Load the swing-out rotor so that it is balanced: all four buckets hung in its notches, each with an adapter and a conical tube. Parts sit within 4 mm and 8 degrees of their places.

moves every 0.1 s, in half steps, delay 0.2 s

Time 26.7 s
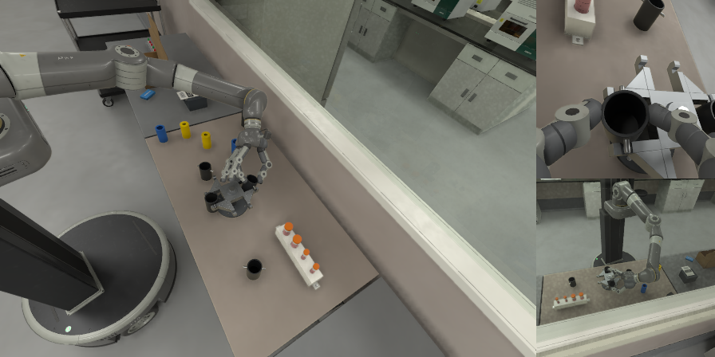C553 R504673378506557418413463468039t500467675i530595676m500529677r470595676e407604419

hold
hold
hold
hold
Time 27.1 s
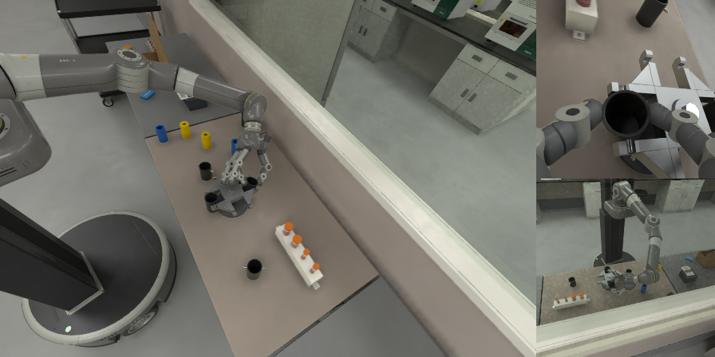C553 R505675378506557418413462468039t500468675i530595676m500530678r470595676e408605417

hold
hold
hold
hold
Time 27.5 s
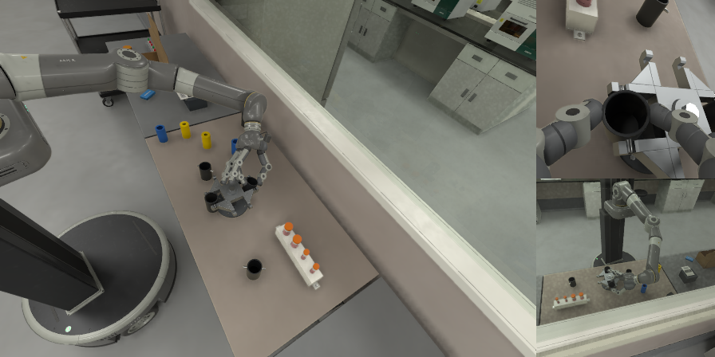C553 R505675378506557418413462467039t500468675i530595676m500530678r470595676e408605418

hold
hold
R498502500t500512497m500481494
Rt500505499m500491498
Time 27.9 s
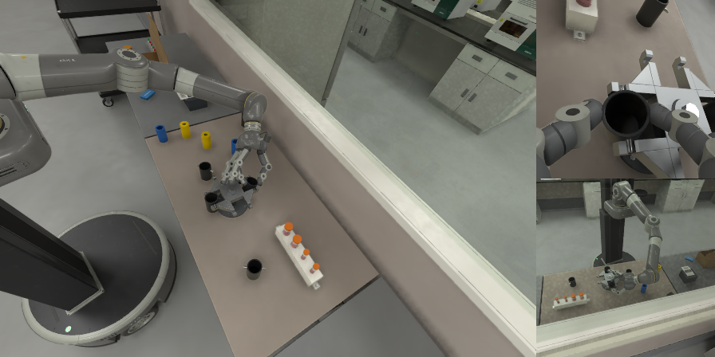C553 R505675378506557418413462467039t500468675i530595676m500530678r470595676e408605418

R500500500t500499500m500501500
Rt500498500m500502500
Rt500497500m500502500
Rt500497500m500502500
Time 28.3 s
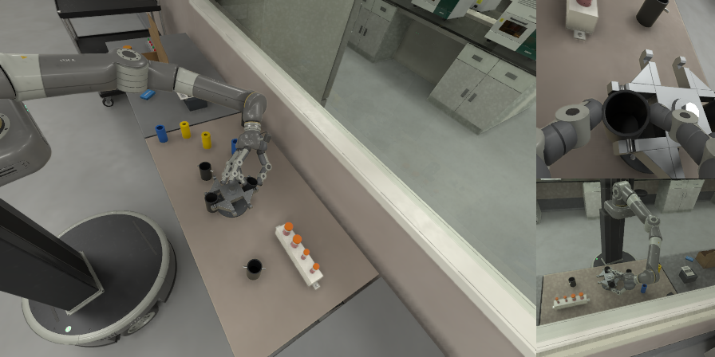C553 R505675379506557418413462467041t500467675i530595676m500531678r470595676e408605418

hold
hold
hold
Rm500500499
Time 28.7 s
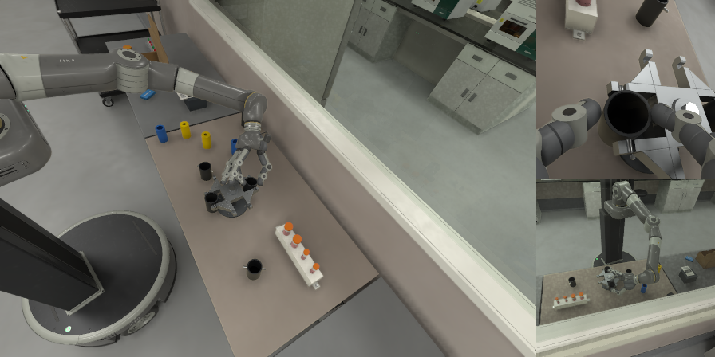C553 R504675378506557418413462468047t500464675i530595676m500534678r470595676e408605417

R500498500
R500496500
R500494500
R500488498
